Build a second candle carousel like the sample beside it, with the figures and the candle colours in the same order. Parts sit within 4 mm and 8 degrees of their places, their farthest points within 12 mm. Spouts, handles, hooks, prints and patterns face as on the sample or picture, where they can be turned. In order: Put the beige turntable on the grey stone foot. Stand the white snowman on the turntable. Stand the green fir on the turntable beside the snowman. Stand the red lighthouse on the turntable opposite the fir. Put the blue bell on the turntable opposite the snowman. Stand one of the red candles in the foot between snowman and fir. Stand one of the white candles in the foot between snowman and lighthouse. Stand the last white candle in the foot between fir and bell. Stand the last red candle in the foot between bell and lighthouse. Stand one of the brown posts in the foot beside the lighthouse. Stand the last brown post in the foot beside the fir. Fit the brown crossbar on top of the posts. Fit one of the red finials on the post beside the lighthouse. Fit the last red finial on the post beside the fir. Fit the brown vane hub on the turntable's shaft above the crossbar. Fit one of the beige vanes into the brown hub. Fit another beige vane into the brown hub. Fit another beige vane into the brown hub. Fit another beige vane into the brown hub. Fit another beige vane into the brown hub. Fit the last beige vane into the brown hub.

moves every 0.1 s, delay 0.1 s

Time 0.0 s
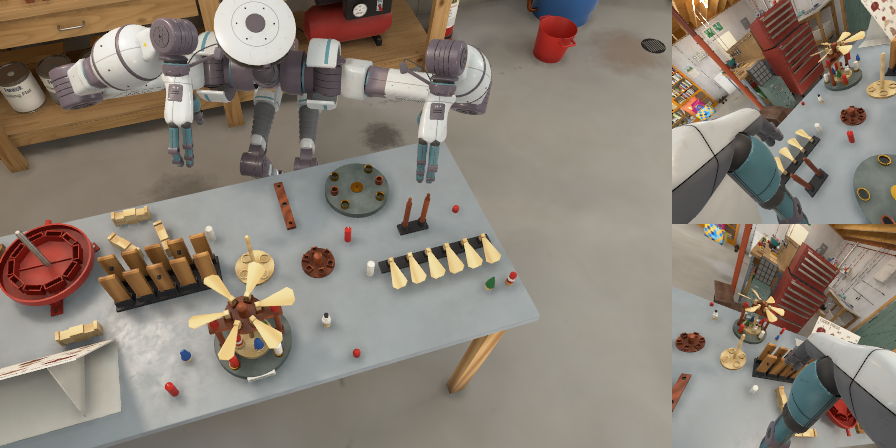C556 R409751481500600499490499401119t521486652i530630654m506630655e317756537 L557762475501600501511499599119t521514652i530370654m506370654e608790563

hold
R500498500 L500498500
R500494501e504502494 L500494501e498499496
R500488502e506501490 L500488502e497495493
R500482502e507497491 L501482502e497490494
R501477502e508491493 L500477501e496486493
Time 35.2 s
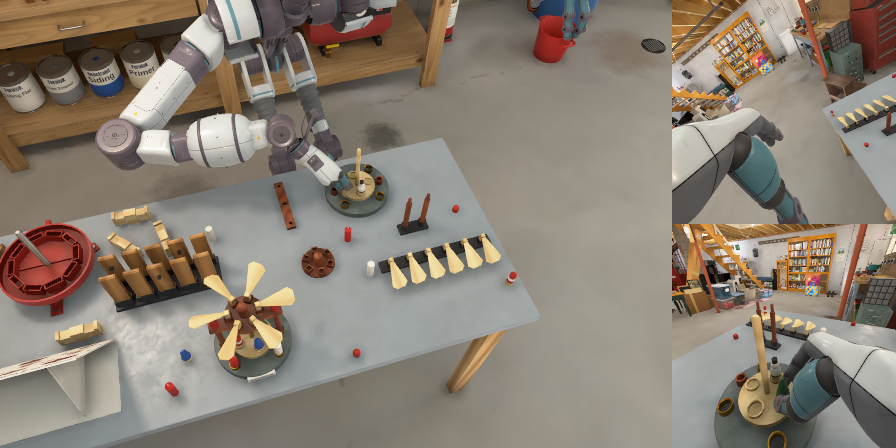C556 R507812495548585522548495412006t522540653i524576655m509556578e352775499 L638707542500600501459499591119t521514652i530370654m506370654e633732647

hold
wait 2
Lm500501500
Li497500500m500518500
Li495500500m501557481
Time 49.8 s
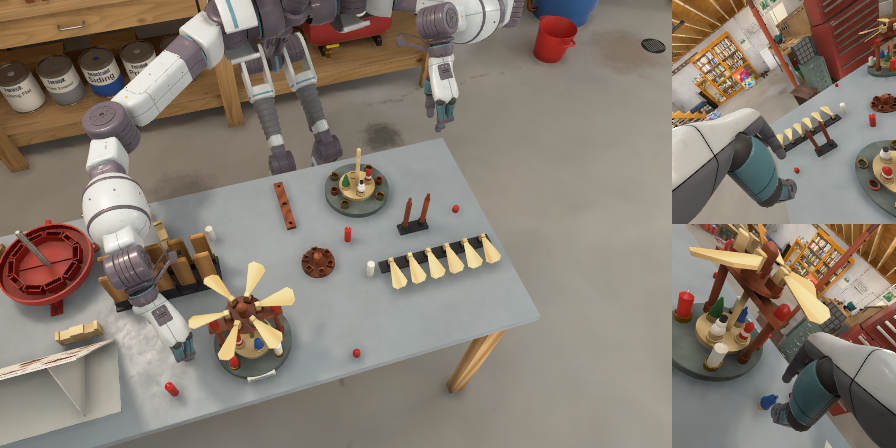C556 R404809364493599487563494423023t521528653i522588655m509554593e351758496 L568761508502600495472505596022t521472653i522413654m509446593e633748617

R498518500i501495500
R499519501t500504500i500495500
R500515500
R500510500t500504500i500495500
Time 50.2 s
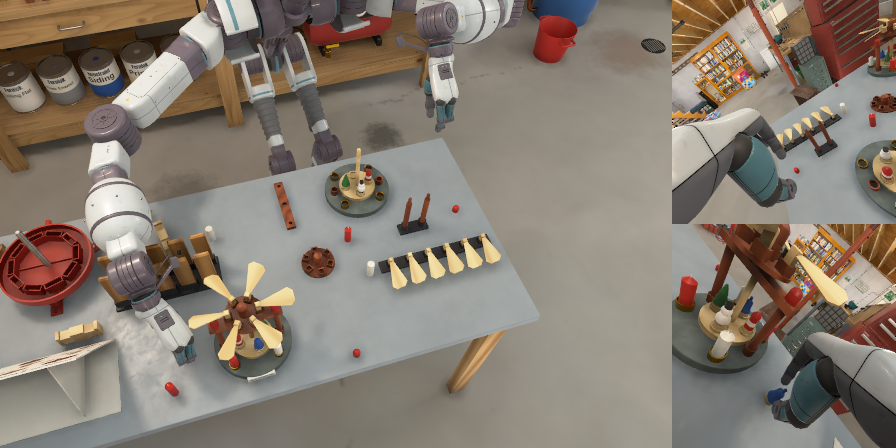C556 R404817365493599487564494423015t522533653i523582655m509554593e351760497 L568761507502600495472505596022t521472653i522413654m509446593e633748617

R500506500t500504500i501495500
Rt500504500i501495500
Rt500504500i501495500
Rt499504500i500495500
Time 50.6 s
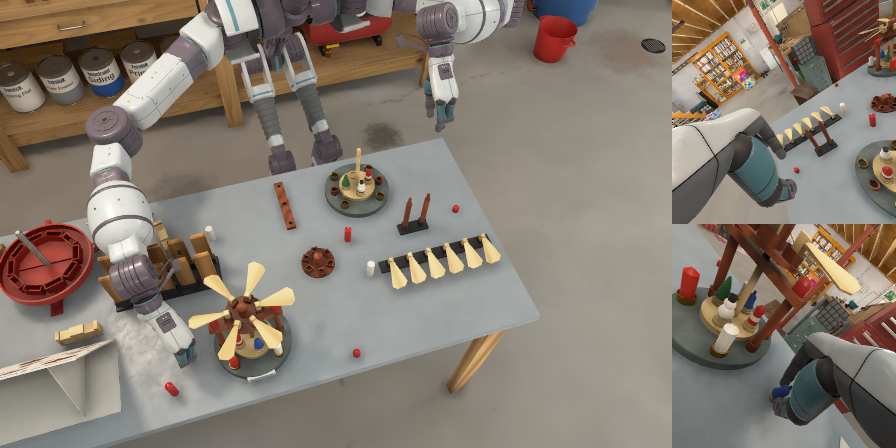C556 R404820365493599487563494423007t522538653i524576655m509554593e352762497 L568761508502600495472505596022t521472653i522413654m509446593e633748617

Rt500501500i500499500
Rt500505498i500495498m500500498
Rt501510497i501491497m500499496
Rt501511496i502489496
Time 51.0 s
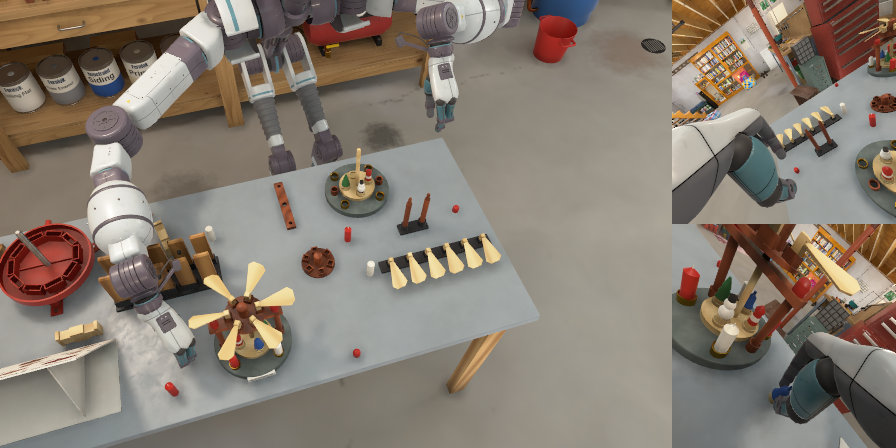C556 R404819365493599487564494423005t521539653i524575655m509554593e351762497 L568761508502600495472505596022t521472653i522413654m509446593e633748617

Rt501511497m500500496
Ri502489496m500500496
Ri502489497m500500496
Rm500500496
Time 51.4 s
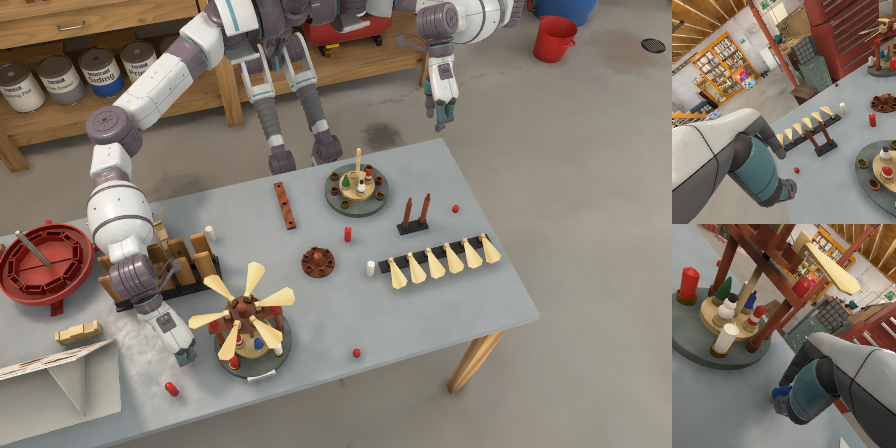C556 R404819365493599487564494423003t522540653i524573654m509554588e351762497 L568761508502600495472505596022t521472653i522413654m509446593e633748617

R500493500
R500480500m500500496e498488500
R501462501
R501447503m500500497
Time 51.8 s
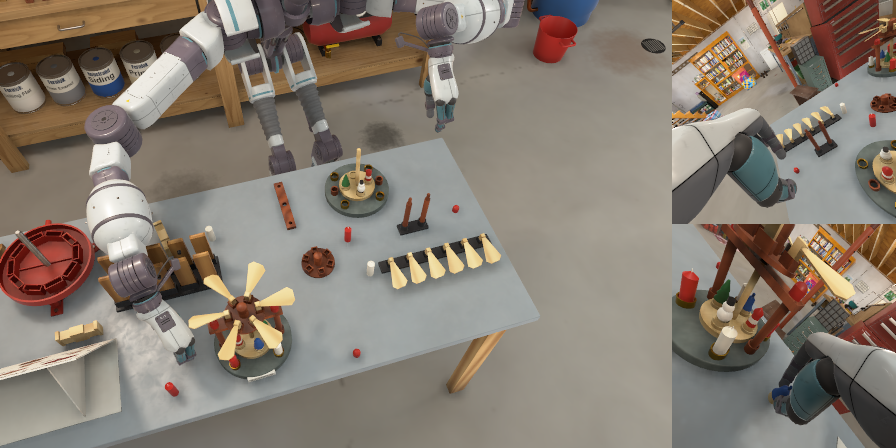C556 R404817365493599487564494423003t522540653i525573655m509554583e351760497 L568761507502600495472505596022t521472653i522413654m509446593e633748617

R501439507500499501500m500501498
R501437510500498500500
R502441515500497500500m500502498e492480504
R504449519501497500500e490480507
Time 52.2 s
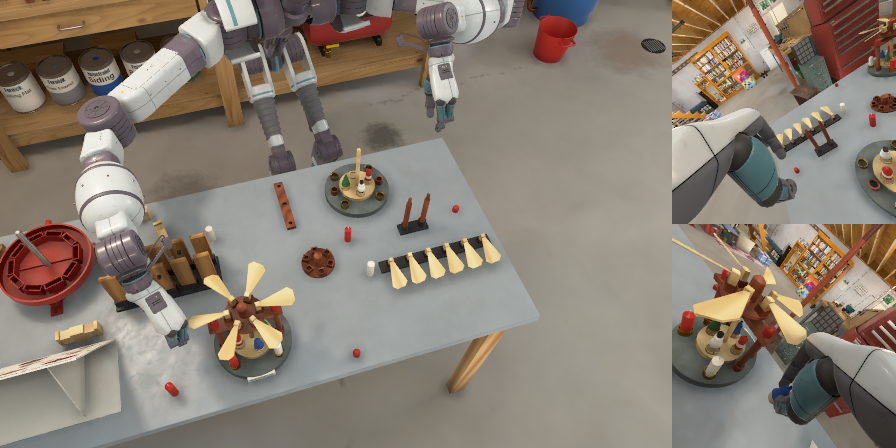C556 R404794367493599486564494424004t522540653i525573655m509554580e349752498 L568761508501600495472505596022t521472653i522413654m509446593e633748617

R505461529501495500500
R507475540501493500500
R509486552500491500500
R513491560501489500500
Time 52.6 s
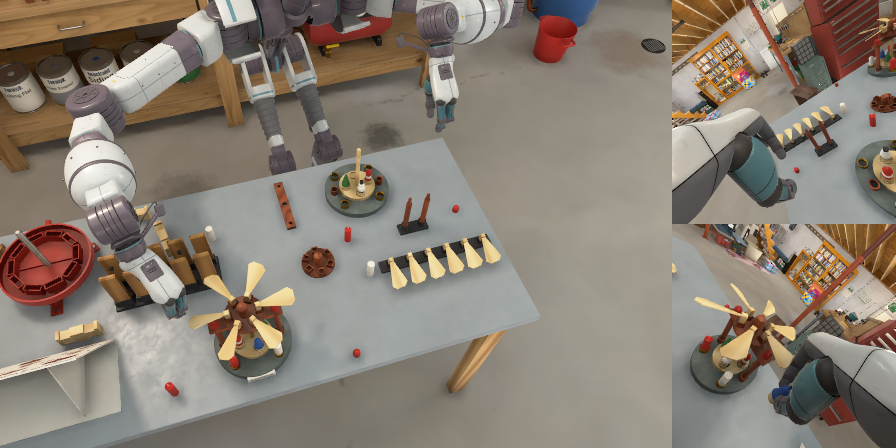C556 R406777378494599486569494428005t522540653i525573655m509556579e342747503 L568761507501600495472505596022t521472653i522413654m509446593e633748617

R516495565501488500500
R519498565501487500500
R522501564501487499500e475497527
R524503563502487499500
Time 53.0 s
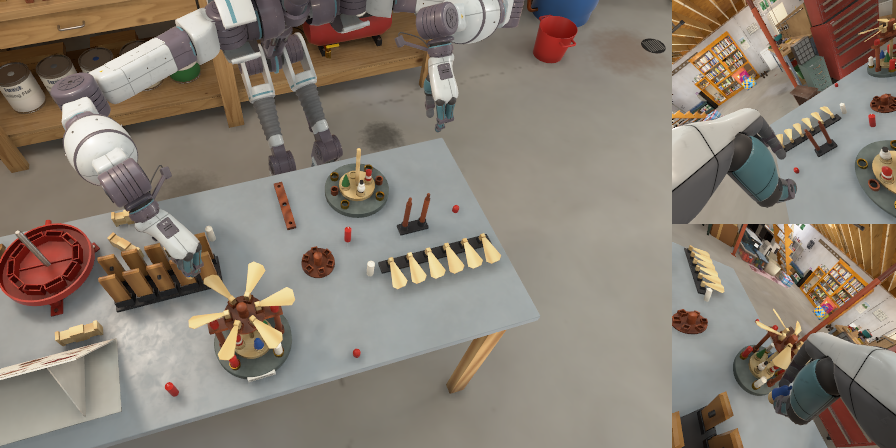C556 R412774403495599484580494440005t522540653i525573655m509556579e329747515 L568761508501600495472505596022t521472653i522413654m509446593e633748617

R527504563502487499500
R529505562502487500500
R532506560502487500500
R534507558502487499500
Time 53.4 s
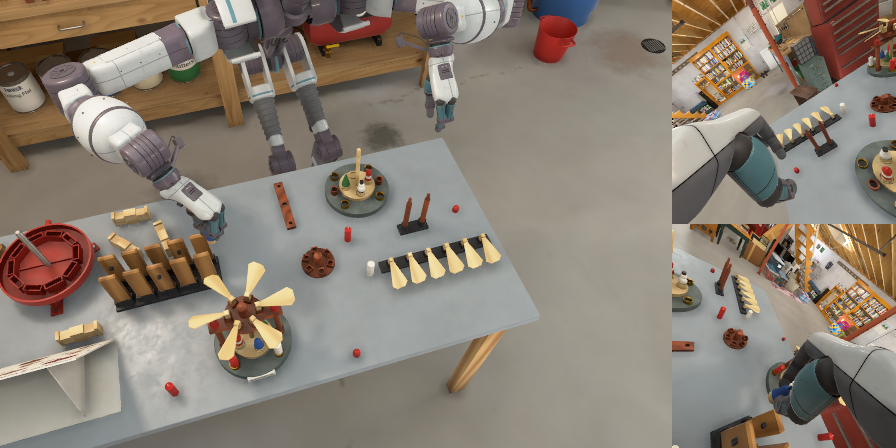C556 R423775428498599484589494455005t522540653i525573655m509556579e322747524 L567761508501600495472505596022t521472653i522413654m509446593e633748617

R537507556502486499500
R540506555501486499500t502511498
R543506553501486500500
R545506551501487500500e509498487
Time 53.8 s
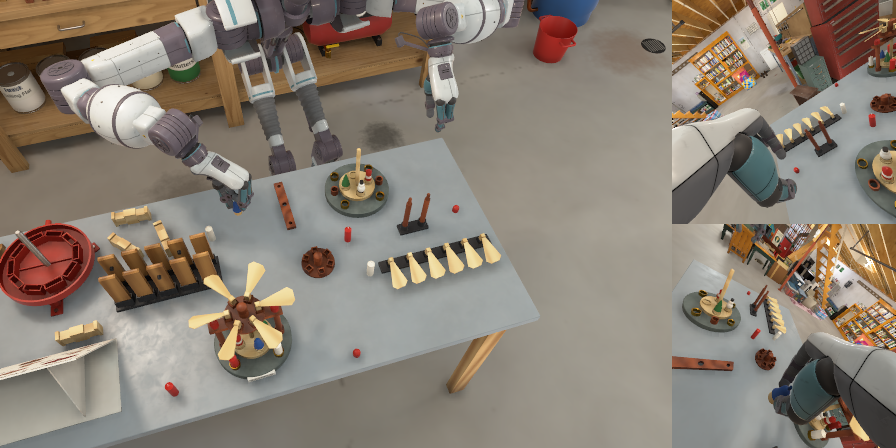C556 R438777451501599484596495472005t522540653i525573655m509556579e320747526 L568761508501600495472505596022t521472653i522413654m509446593e633748617

R547507549502487499500
R549506547501487499500
R551507545501487499500
R553506542501487500500
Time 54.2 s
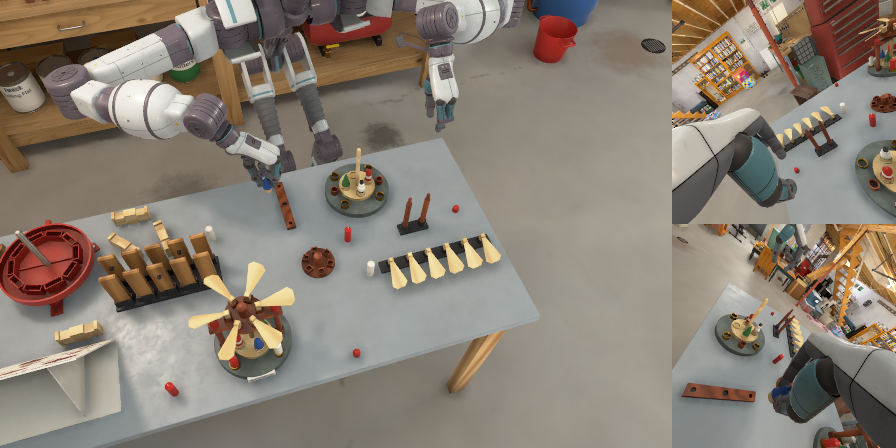C556 R456780471503599485599495489004t522540653i525573655m509556579e325747520 L568761508502600495472505596022t521472653i522413654m509446593e633748617

R554506539501487500500e537502463
R556506538501487499500e542501462
R557505536501487499500e547502461
R557505534501488499500e553505461
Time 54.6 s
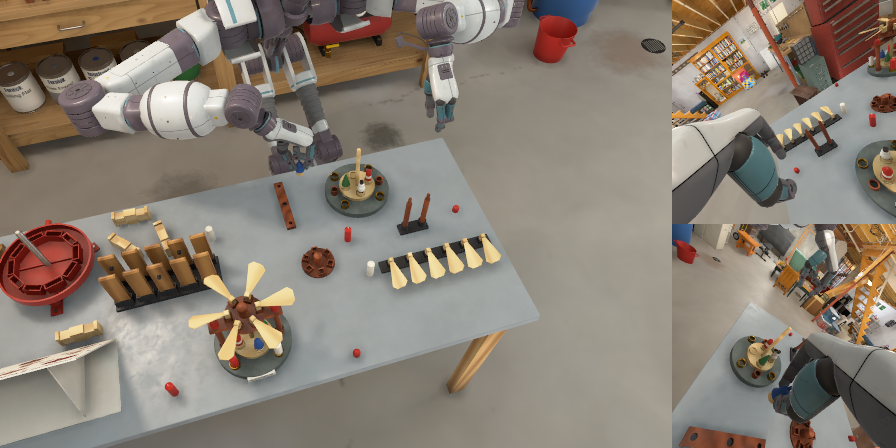C556 R478782488506599486600495507004t522540653i525573655m509556579e339748505 L568761507502600495472505596022t521472653i522413654m509446593e633748617

R555505529500489499500e552503465
R551505525500490499500e550502470
R543508520500492499500
R533514516500494499500
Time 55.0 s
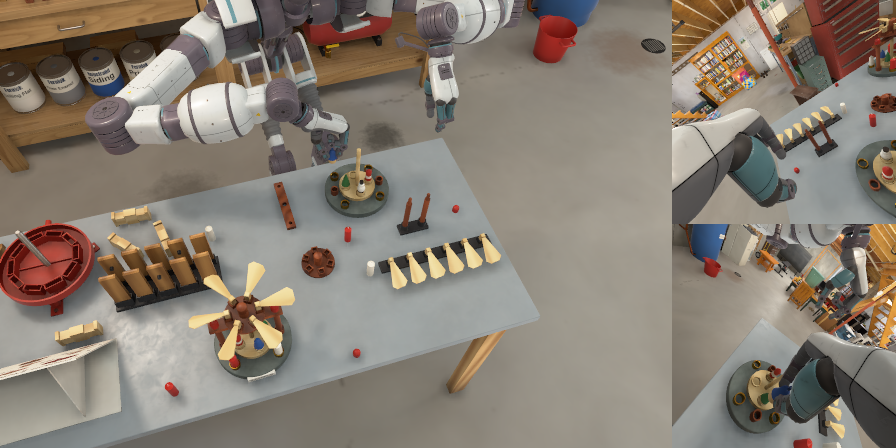C556 R501784500508599487597495523004t522540653i525573655m509556579e360749490 L568761507502600495472505596022t521472653i522413654m509446593e633748617

R523523510500496499500
R515535506500497500500
R511540504500498500500e509519497
R508537503500498499500e505515499
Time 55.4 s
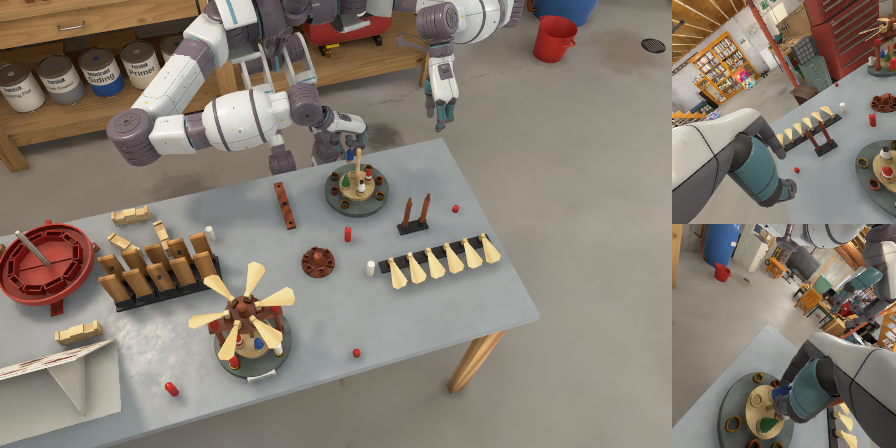C556 R512793505509599488595495530004t522540653i525573655m509556579e372754485 L568761508502600495472505596022t521472653i522413654m509446593e633748617

R506528503e503513500
R504519502
R502510502
hold
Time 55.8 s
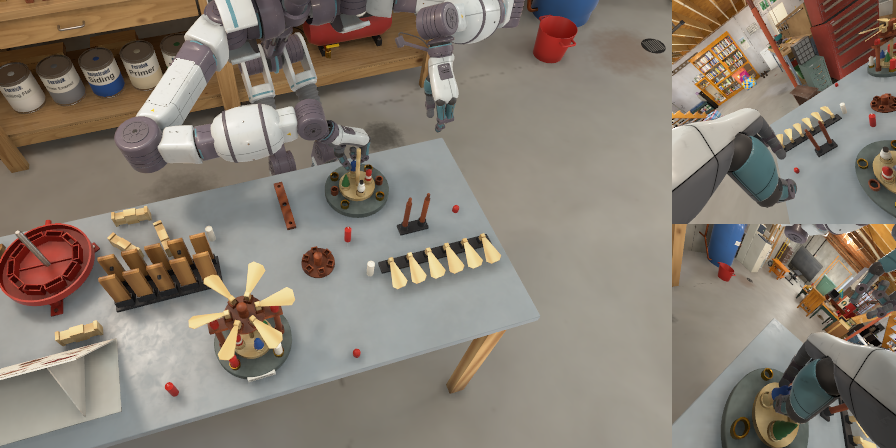C556 R515805506509599488595495531004t522540653i525573655m509556579e374760485 L568761507502600495472505596022t521472653i522413654m509446593e633748617

R500501500
hold
hold
hold
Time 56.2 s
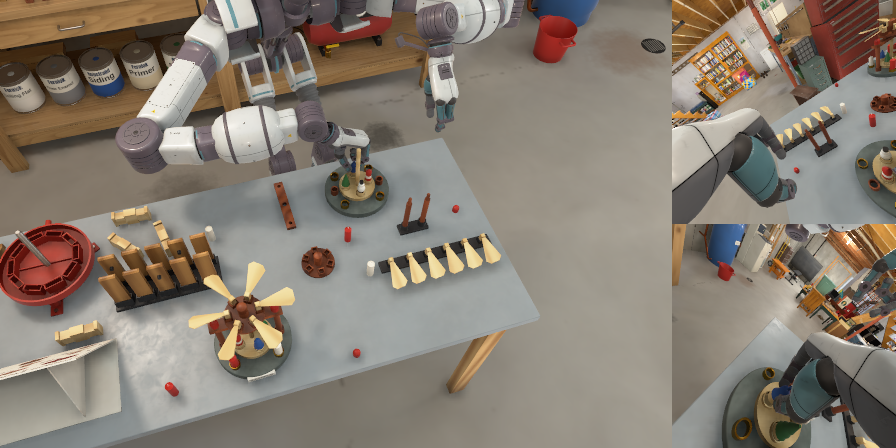C556 R515807506510599488595494531004t522540653i525573655m509556579e374761485 L568761508502600495472505596022t521472653i522413654m509446593e633748617

R500502500
R500505500
R500507500
R500507500
R499505500
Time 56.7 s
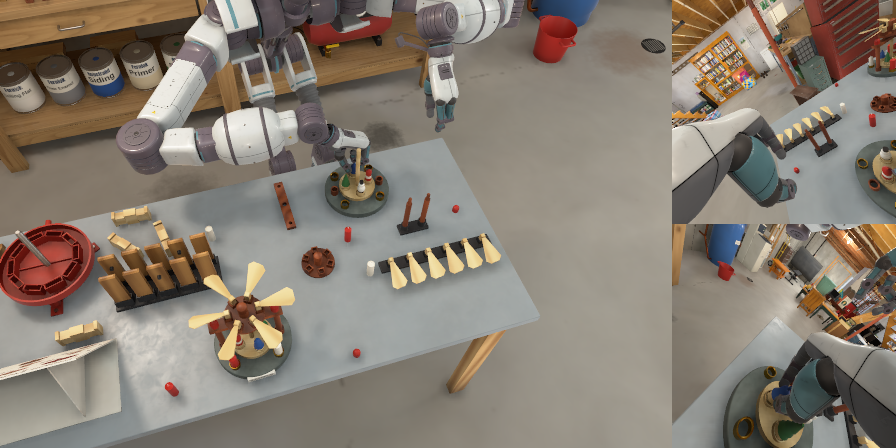C556 R515809506510599488595494531004t522540653i525573655m509556579e374762485 L568761508502600495472505596022t521472653i522413654m509446593e633748617

R499504500
hold
hold
hold
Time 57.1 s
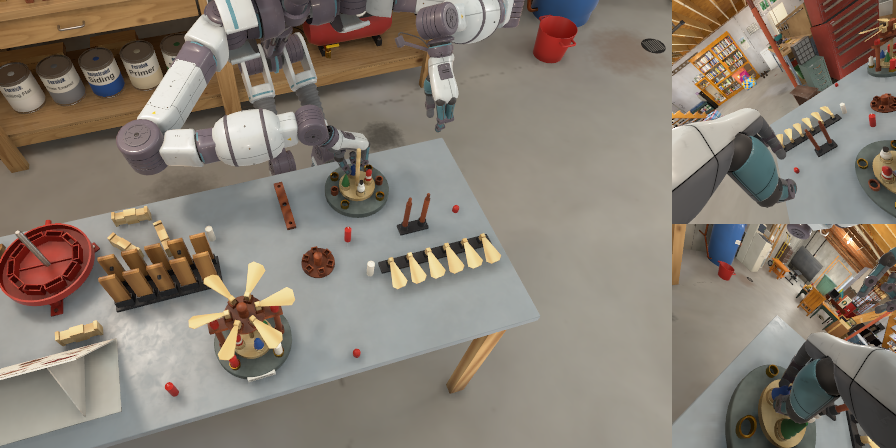C556 R515810506510599488595494531004t522540653i525573655m509556579e373763485 L568761508502600495472505596022t521472653i522413654m509446593e633748617

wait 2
R500501500t501506498i500495498
Rt501500500i500499500
Rt500499500i500501500
Rt500499500
R500501500t500499500i500501500
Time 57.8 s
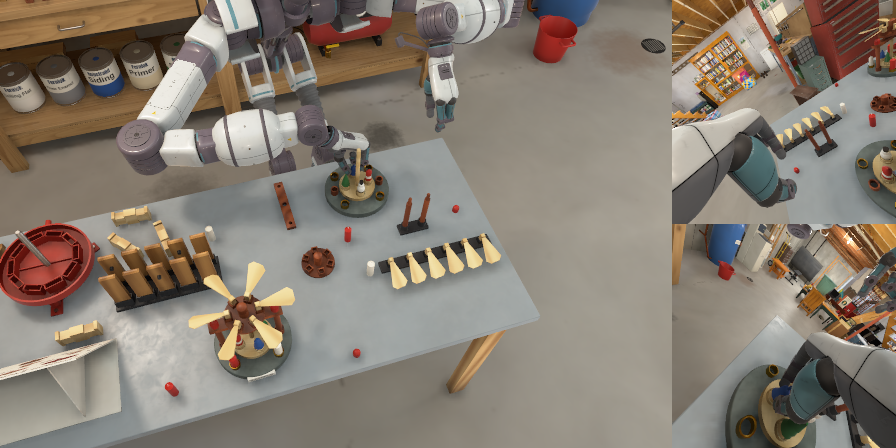C556 R515810506510599488595494531007t522538653i524575655m509556579e373763485 L568761508502600495472505596022t521472653i522413654m509446593e633748617

R500499500t500499500
R500487500t500495500i500505500m500500501
R499471499t500492500i499510500m500500502
R495455498t499490500i498512500m500498509e497476499
R491446496500501500500i498510500m500499510e493470500
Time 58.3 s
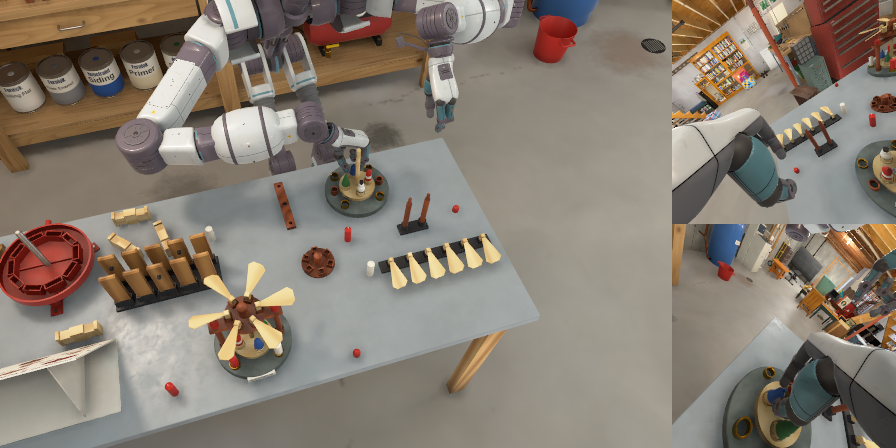C556 R515805506510599488595494531013t522534653i524580655m509556580e374761485 L568761507502600495472505596022t521472653i522413654m509446593e633748617

R487442494501503500500m500499509e490469503
R485447494501503501500m499500506
R485455493501503500500m499500503
R485467493501503500500m500500502
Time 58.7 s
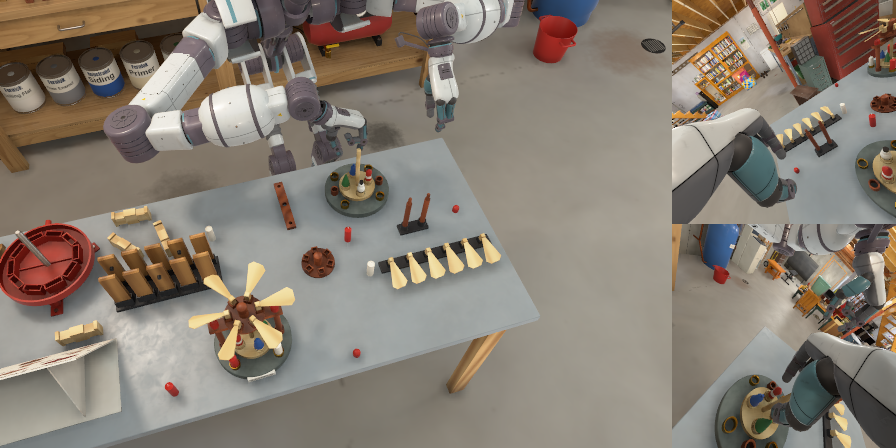C556 R510783504509599488596494528024t521527653i522590655m509554590e370749486 L568761507502600495472505596022t521472653i522413654m509446593e633748617

R481481490501504501500
R475495486501506501500m500500501
R466509478502509501500e464503519
R460518469503513500500e455505526
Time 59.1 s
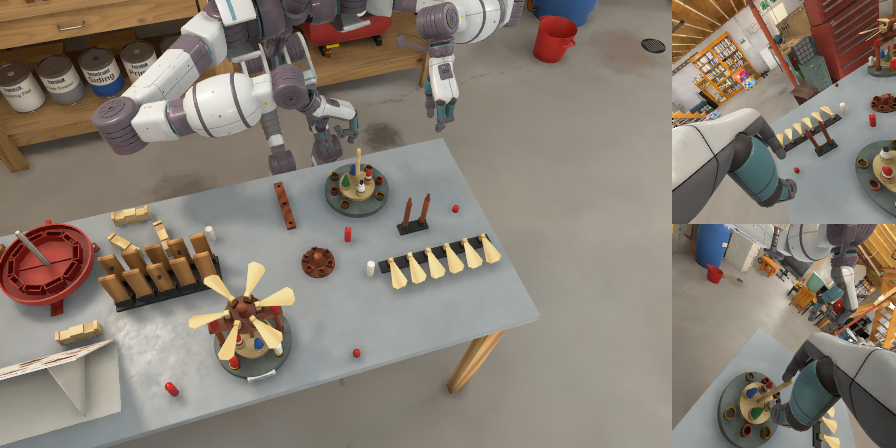C556 R502774500508599489597494523025t521527653i522590655m509554592e362746489 L568761508501600495472505596022t521472653i522413654m509446593e633748617

R462525459504516500500
R472528453504518500500
R490531448504519500500
R508530446503519500500
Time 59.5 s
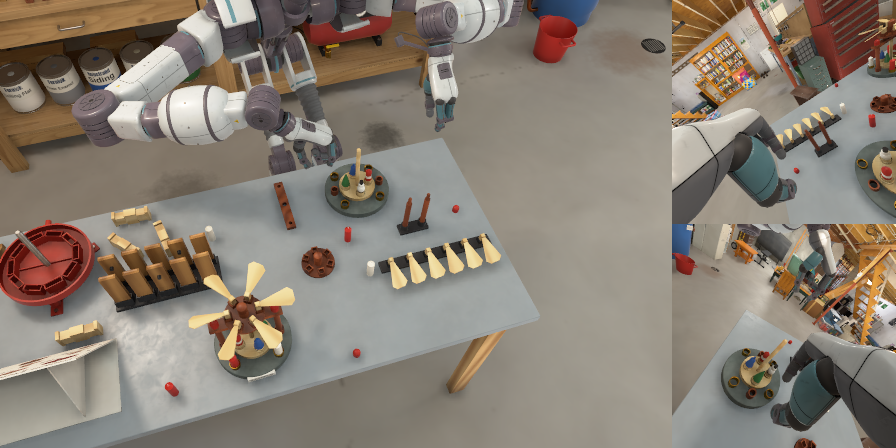C556 R487783485507600493600493502025t521527653i522590655m508554592e347749499 L567761508502600495472505596022t521472653i522413654m509446593e633748617

R526529448503518500500e527509482
R537527452502516499500e537509477
R540525461501513499500e537509478
R537525470500510499500e536509481
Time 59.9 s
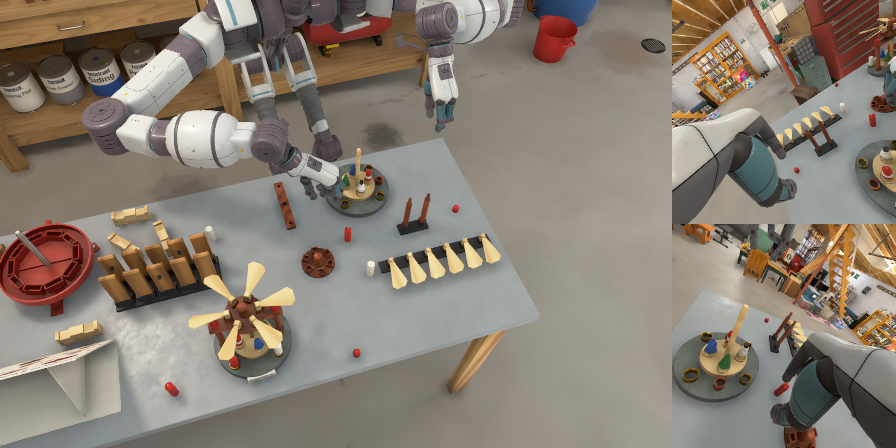C556 R495794464506600497597494477025t521527653i522590655m508554592e355754494 L568761507502600495472505596022t521472653i522413654m509446593e633748617

R530524479500507499500
R523523485499505499500
R515517491499503499500
R510511495499502499500
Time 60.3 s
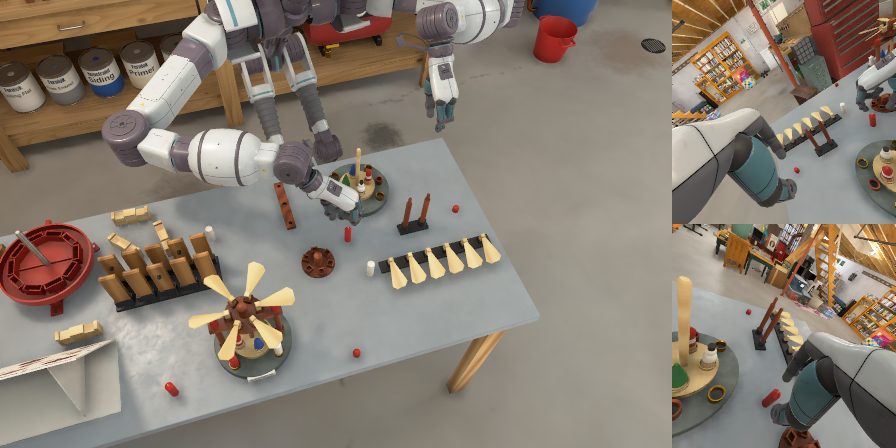C556 R506804454506600498594494466025t521527653i522590655m508554592e366758488 L568761507502600495472505596022t521472653i522413654m509446593e633748617

R505505498
hold
hold
hold
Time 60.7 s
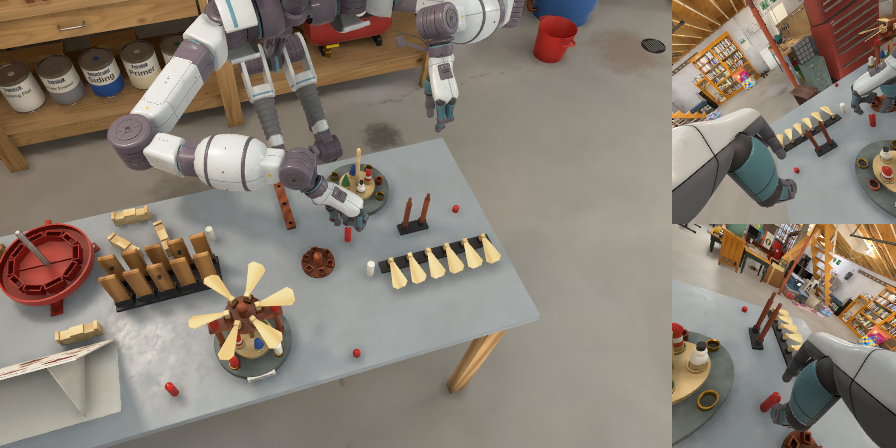C556 R509807453507600497593493464025t521527653i522590655m508554592e369760487 L568761508502600495472505596022t521472653i522413654m509446593e633748617

hold
R501504500t500504500i500495500
R501509500t500506500i500494500
R500515500i501493500
R500517500t500505500i501493500
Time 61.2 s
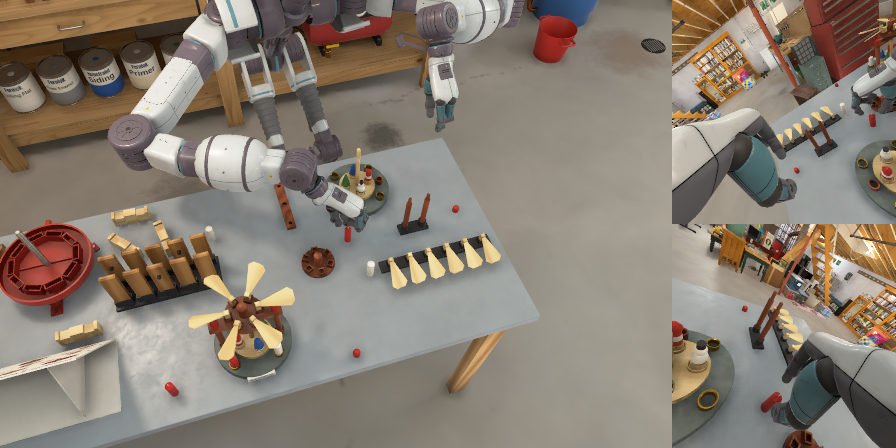C556 R509809453507600497593493465020t521530653i522587655m508554592e369760487 L568761508502600495472505596022t521472653i522413654m509446593e633748617

R500516500t500504500i501493500
R500512500t500504500i501494500
R500508500t500504500i501494500
R500505500t500505500i501494500
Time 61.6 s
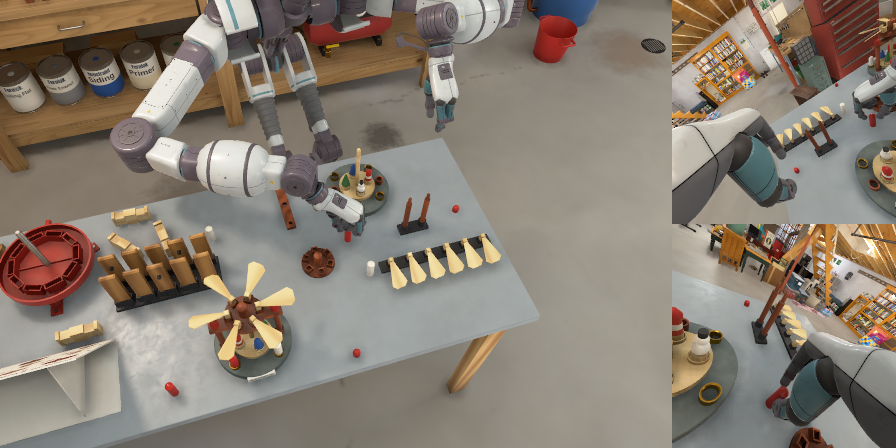C556 R509815453507600497593493465011t521535653i524579655m508554592e369763487 L568761507502600495472505596022t521472653i522413654m509446593e633748617

Rt500505500i500494500
R500501500t500501499i500498499
Rt501506498i501493497m500500499
Rt501511497i502488496m500500496
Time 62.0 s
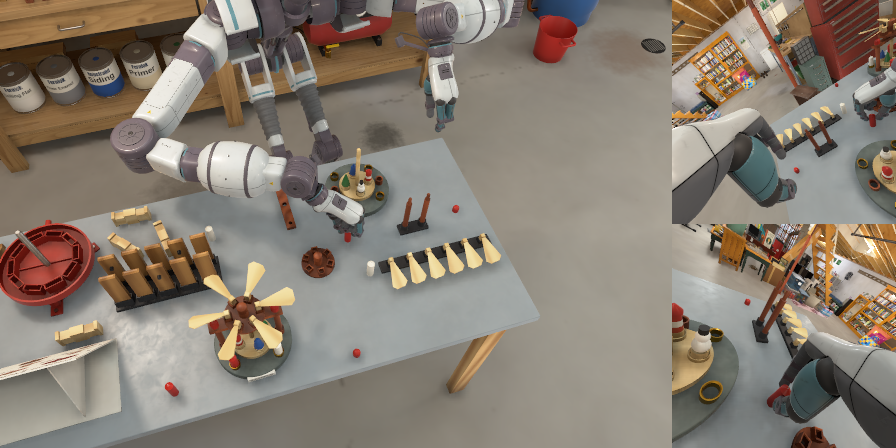C556 R509816453507600497593492465006t521538654i524575656m508554592e369764487 L568761508502600495472505596022t521472653i522413654m509446593e633748617

Rt501515496i502486495
R500499501m500500496
R500490505500501500500m500500496
R499480511500502500500i502487496m500500496e497489500
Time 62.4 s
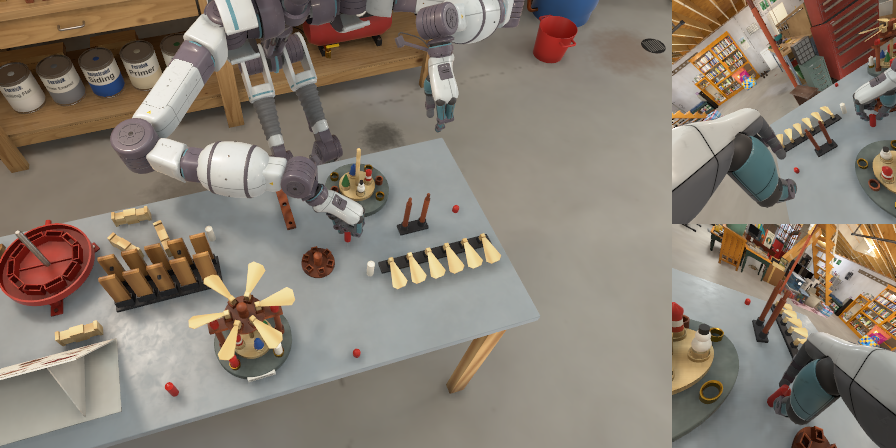C556 R509816453507600497593493465005t521538653i524573654m508554589e369764487 L568761508502600495472505596022t521472653i522413654m509446593e633748617

R498475524500504500500m500500496e495486501
R498477536500505501500
R497481542500506501500t503514496m500500496
R497485541501506500500
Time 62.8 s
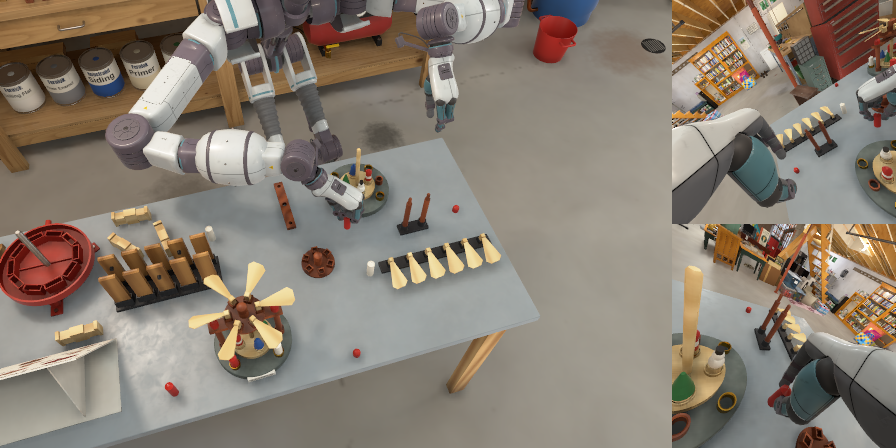C556 R509808462507600497591493460005t520538653i524573655m508554584e367760488 L568761507501600495472505596022t521472653i522413654m509446593e633748617

R497492536501505500500m500500496
R498497529501504500500
R499501520500503501500m500501498e500498499
R500503513
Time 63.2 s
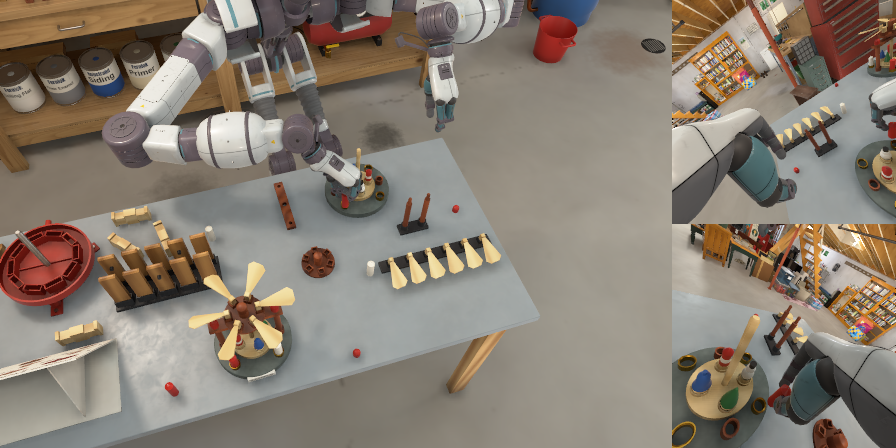C556 R507804477507600497588493453005t521539653i524573655m509554580e365759489 L568761508501600495472505596022t521472653i522413654m509446593e633748617

R500502506
R500501503501500500500
R500500500
hold
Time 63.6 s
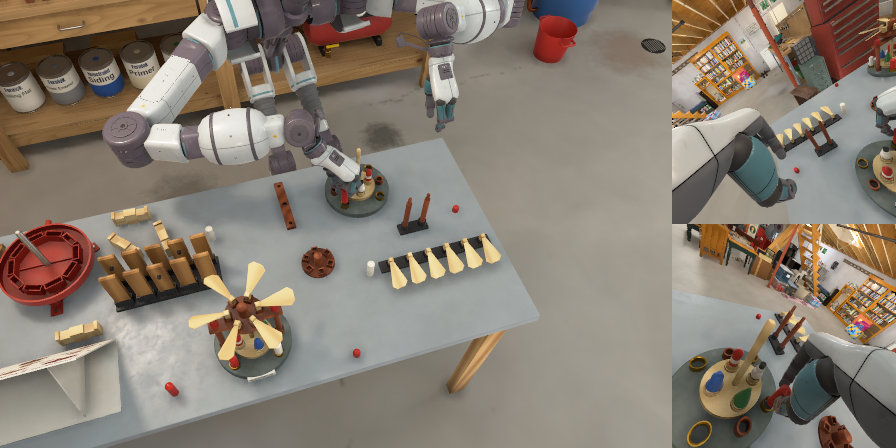C556 R507804480506600497587493452005t521539653i524573655m509555579e365759488 L568761508501600495472505596022t521472653i522413654m509446593e633748617

hold
hold
R501504500t503520494i503481493
R501508500t504523493i504478492
R501510500
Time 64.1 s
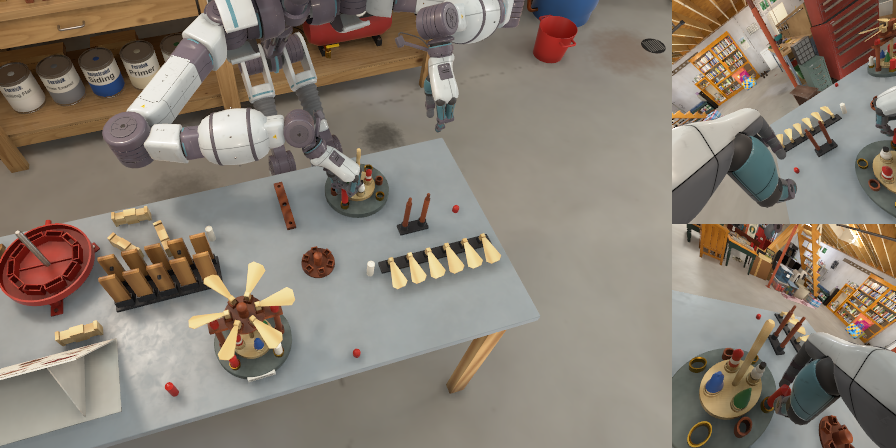C556 R508805480506600497587493452005t521539653i524573655m509555579e366759488 L568761508502600495472505596022t521472653i522413654m509446593e633748617

R500508500t504523492
R500508500
R500509500i503478491
R500511500
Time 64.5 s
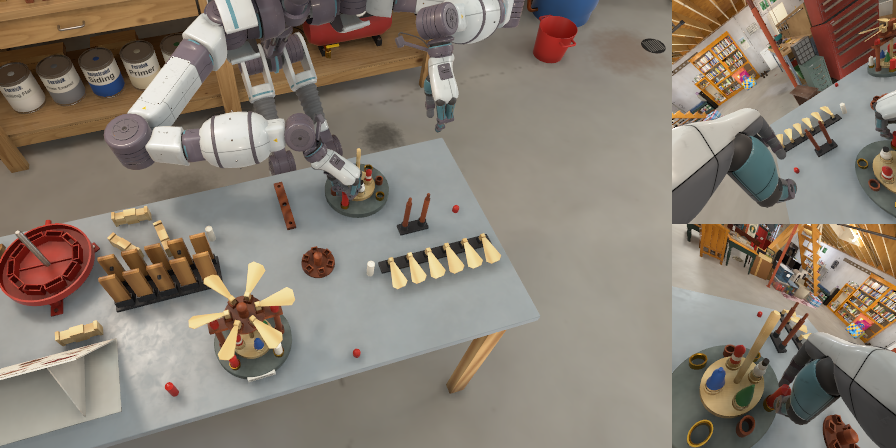C556 R508808480506600497587493452004t521539653i525573655m509555579e366761488 L568761507502600495472505596022t521472653i522413654m509446593e633748617

R500512500
R500513499
R500513499
R500512500501500501500
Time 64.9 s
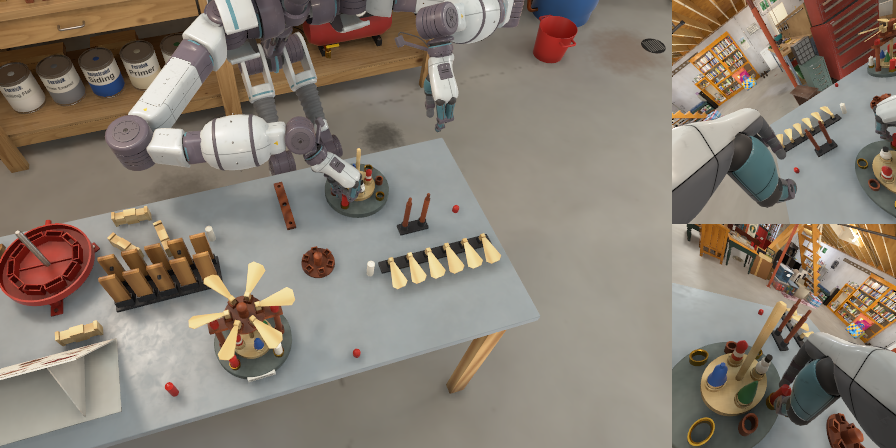C556 R508811480506600497587493452005t521539653i524572654m509555579e366763489 L567761508502600495472505596022t521472653i522413654m509446593e633748617

R500511500t503523493
R500506499
R500502499e498498500
R500501500e498498500
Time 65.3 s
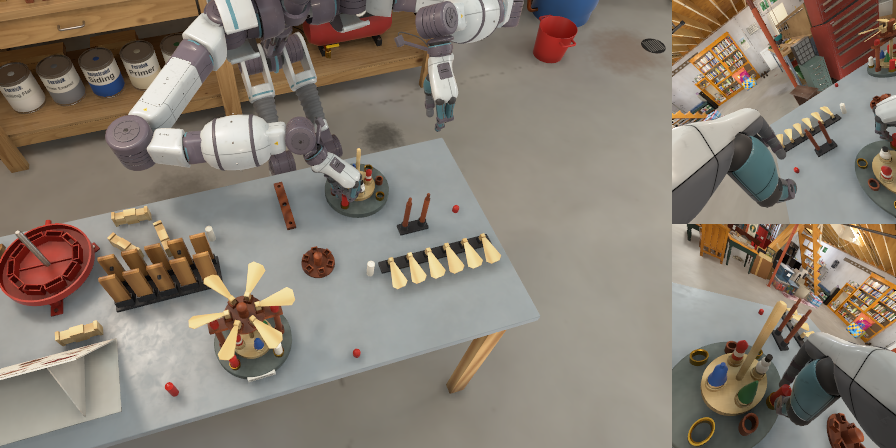C556 R508811480506600497587494452005t520539652i524573654m509555579e366763489 L567761508502600495472505596022t521472653i522413654m509446593e633748617

Re499499500
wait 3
R500501500t502512497i502489497
Rt500501500i500499500
Rt500499500i500501500
hold
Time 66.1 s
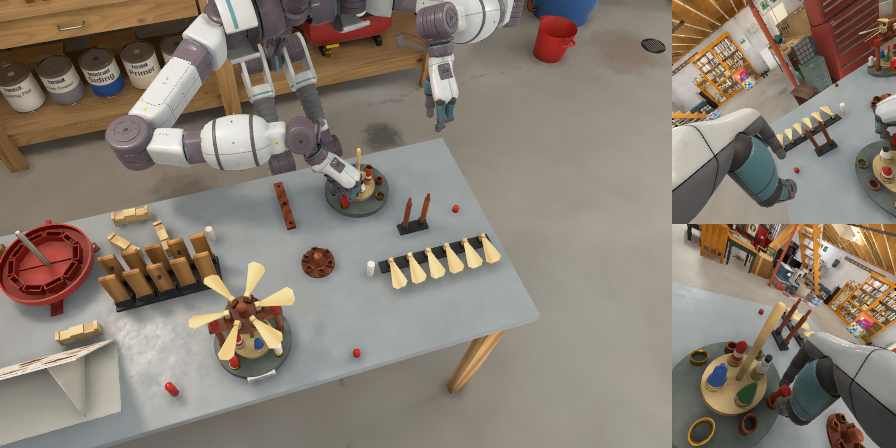C556 R508811480506600498587494452007t520537653i524574655m509555579e366762488 L568761508502600495472505596022t521472653i522413654m509446593e633748617

R500501499t500499500i500500499
R500498499i500501500
R500488499t500495500i499505500m500500501
R500477498t501491500i498512500m500498504
R502473492t501488500i498513500m500499509
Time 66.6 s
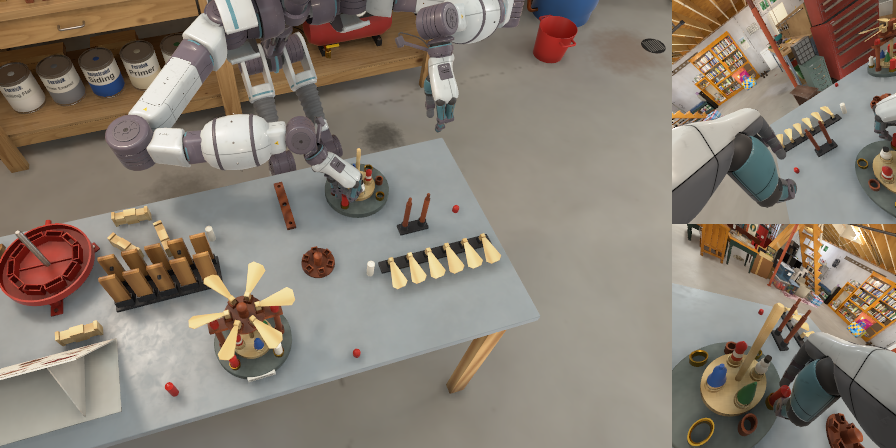C556 R508810480505600498587494452010t520536653i524576655m509555579e366761488 L568761507502600495472505596022t521472653i522413654m509446593e633748617

R505477484500499500500t502493500m500499509e505487496
R510484469500497500500t501498500m500500504e508490495
R514490456499497499500m500500503e512493494
R517496445499496499500m500500503e518498492
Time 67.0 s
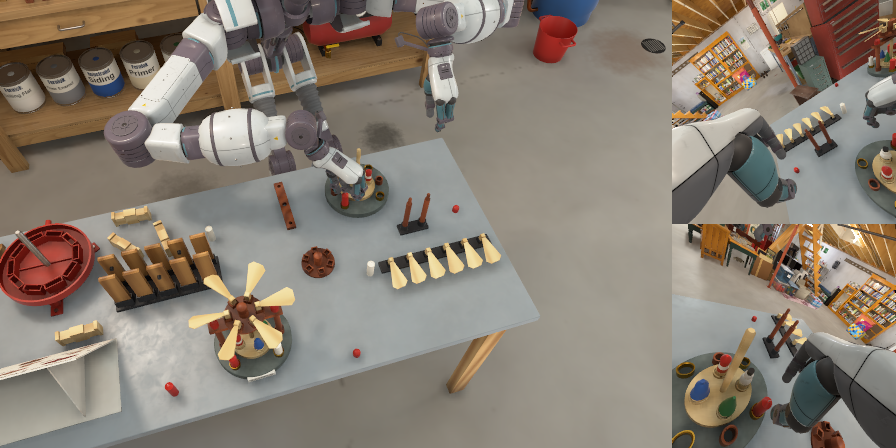C556 R510800474505600498588494453025t521526653i522589655m509554588e368757487 L567761508502600495472505596022t521472653i522413654m509446593e633748617

R518500441499496500500e524501490
R518505439499496500500m500500503e527503490
R518509441499496499500m500501502e527505491
R516513447499496499500m500501502e527508492
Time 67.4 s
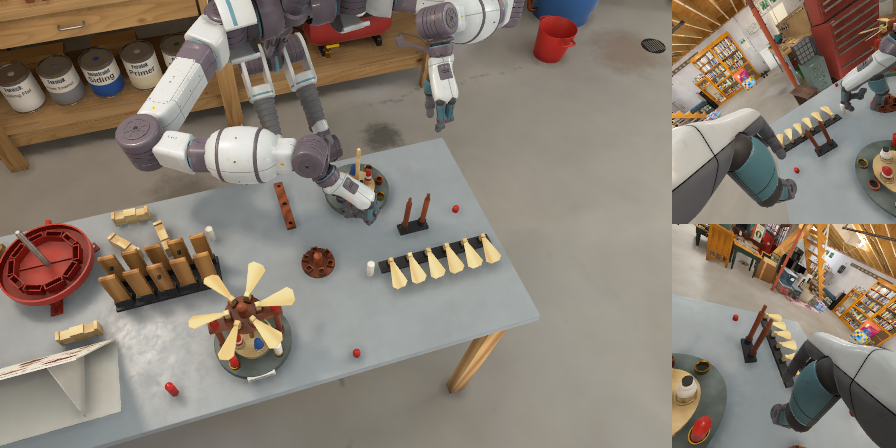C556 R517799450506600497591494458025t521527653i522589655m509553591e377756483 L568761507502600495472505596022t521472653i522413654m509446593e633748617

R514514454499497499500e523509494
R511513463499498499500e521508495
R509511471498498499500e515506497
R506509481
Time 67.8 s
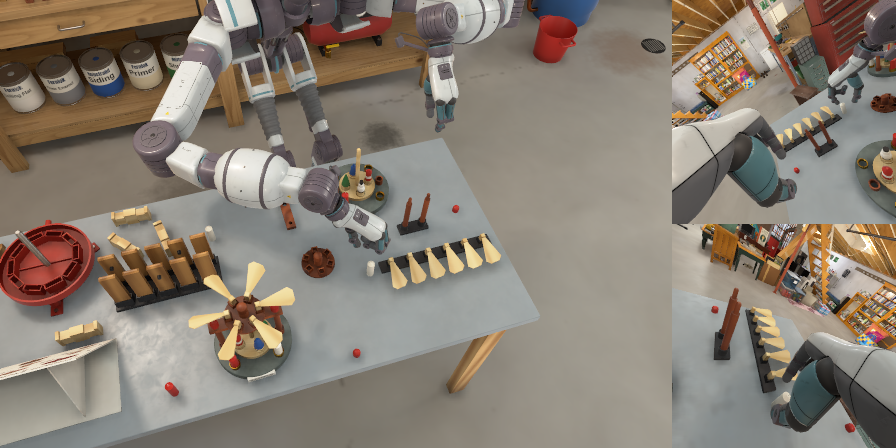C556 R522805431507600498593493463025t521527653i522589655m509554593e387759480 L568761507502600495472505596022t521472653i522413654m509446593e633748617

R503507488
R502503494
hold
hold
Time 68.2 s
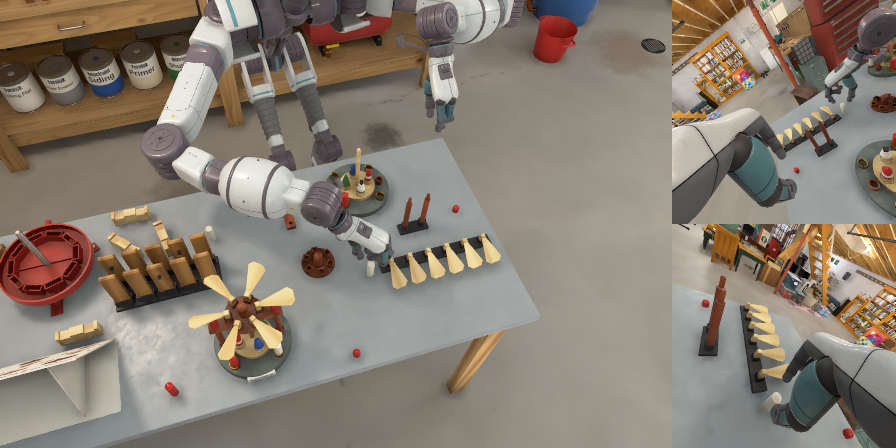C556 R524807425507600497593492464025t521527653i522589655m509554593e391761479 L568761507502600495472505596022t521472653i522413654m509446593e633748617

hold
hold
R499505500t500503500i500497500
R499510499t500505500i501495500
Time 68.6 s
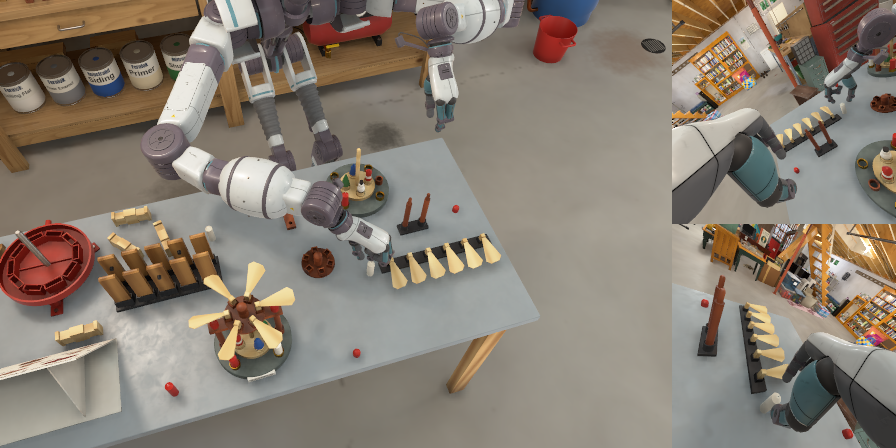C556 R524807425507600496593492464025t521527653i522589655m509554593e391761479 L568761508502600495472505596022t521472653i522413654m509446593e633748617

R500515499
R500515499t500504500i501495500
R500515500t500503500i500495500
R500513500t500503500
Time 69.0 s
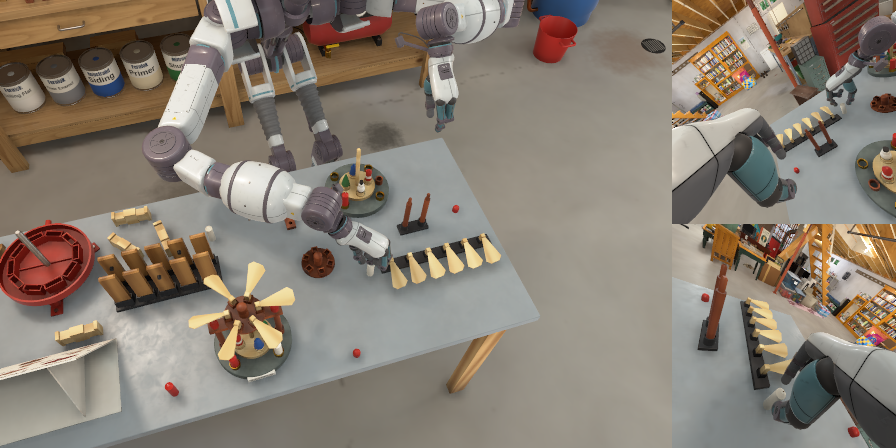C556 R524813425507600496593492464017t522532653i523583655m509554593e391763480 L568761507502600495472505596022t521472653i522413654m509446593e633748617

R500509500t500504500i500495500
R500505500t500504500i501495500
Rt500504500i501495500
Rt500504500i501495500
